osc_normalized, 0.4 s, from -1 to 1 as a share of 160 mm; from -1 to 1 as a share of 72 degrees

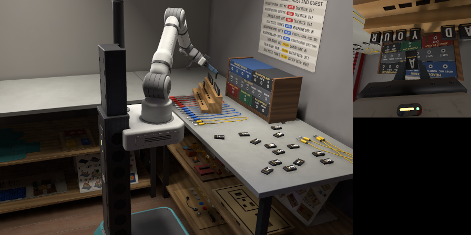R 578 394 218, 72 -39 -57, 41 91 -11, 31. Base. Camera -491 -1542 796, 36 85 -38, 92 -38 3

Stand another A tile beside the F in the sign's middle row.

[-0.094, 0.574, -0.218, 0.045, -0.092, 0.074, 0.61, 0.000, 0.000, 0.000]
